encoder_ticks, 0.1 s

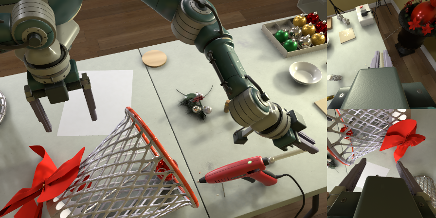R joints 93 0 -84 88 93 -96 88, 292 46 267, 0 0 -100, 0 -100 0, 80. L joints 65 42 -70 43 25 -71 89, 453 537 174, 18 73 -66, 97 -25 -1, 9. Torso joints 572. Camera 716 108 769, -61 19 -77, 31 95 0
3111,2047,1096,3045,3109,951,3051,80,2782,2527,1246,2536,2335,1240,3062,9,572

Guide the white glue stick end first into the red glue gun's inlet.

3111,2047,1096,3045,3109,951,3051,80,2771,2533,1246,2567,2332,1223,3081,0,572
